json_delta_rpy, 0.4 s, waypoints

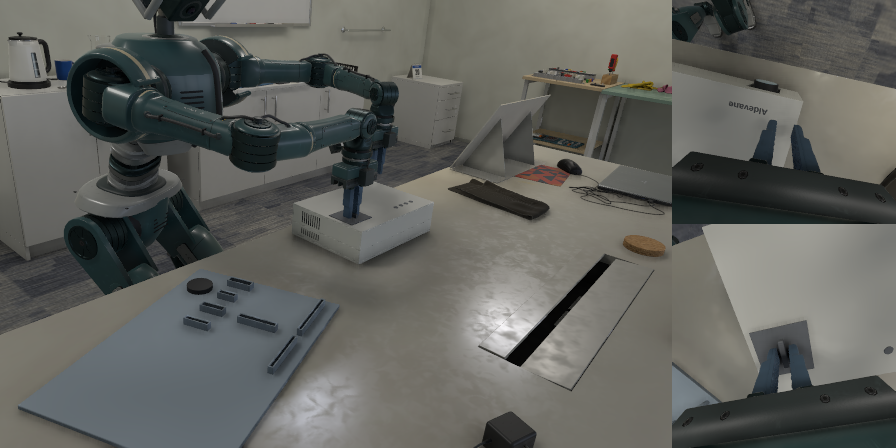R 480 43 102, 0 0 -100, 42 91 0, 15. L 472 303 129, -1 0 -100, 41 91 -1, 22. Base. Camera 766 -1111 578, -25 88 -40, 95 30 7

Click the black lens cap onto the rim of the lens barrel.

{"right": {"position": {"x": 0.0, "y": 0.0, "z": 24.1}, "rotation": {"roll": 0.6, "pitch": 0.4, "yaw": 0.4}, "grip": 0.20}, "left": {"position": {"x": 0.2, "y": 0.0, "z": -0.2}}, "base": {"forward": 0.1, "left": 0.3, "turn_left": 0.0}}
